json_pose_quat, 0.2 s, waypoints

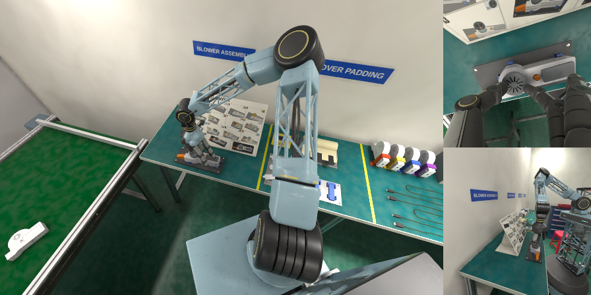R 646 106 903, 0 -1 -100, -82 -57 1, 30, tips 0 -31 176, 30 106 172, 0 23 179, -30 105 172. Camera 11 178 1713, 59 -21 -78, -33 -94 0
{"arm": {"position": [0.646, 0.106, 0.903], "rotation": [0.004, 0.886, -0.464, 0.003], "gripper": 0.030, "thumb": [0.000, -0.031, 0.176], "index": [0.030, 0.106, 0.172], "middle": [0.000, 0.023, 0.179], "ring": [-0.030, 0.105, 0.172]}}

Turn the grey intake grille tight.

{"arm": {"position": [0.646, 0.107, 0.900], "rotation": [0.005, 0.840, -0.543, 0.002], "gripper": 0.015, "thumb": [0.000, -0.012, 0.170], "index": [0.030, 0.108, 0.170], "middle": [0.000, -0.006, 0.166], "ring": [-0.030, 0.102, 0.174]}}
